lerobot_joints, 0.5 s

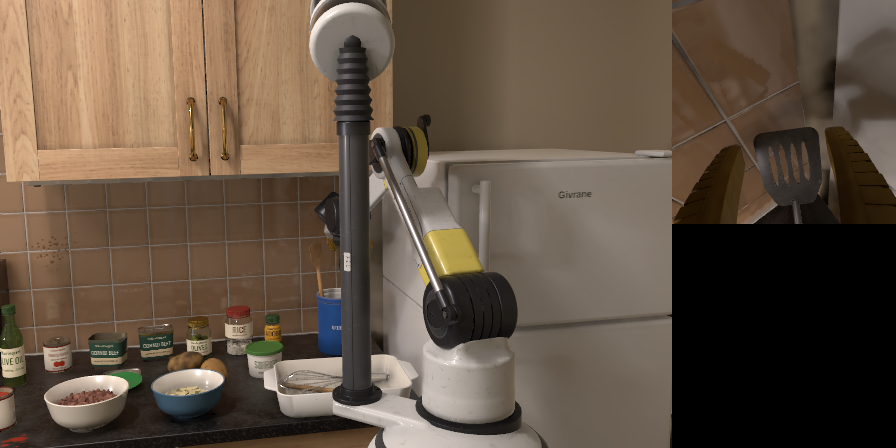R joints -53 48 118 -41 45 -128, 644 625 268, 79 29 -53, 33 -94 -2, 86. Torso joints 230. Camera -989 -427 625, 82 55 -15, 56 -83 -2
{"j1.pos": -53.4, "j2.pos": 48.0, "j3.pos": 117.7, "j4.pos": -41.1, "j5.pos": 45.1, "j6.pos": -127.5, "grip.pos": 78, "t1.pos": 229.8}

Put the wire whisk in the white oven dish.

{"j1.pos": -52.7, "j2.pos": 50.1, "j3.pos": 116.4, "j4.pos": -36.8, "j5.pos": 47.5, "j6.pos": -131.1, "grip.pos": 77, "t1.pos": 229.8}
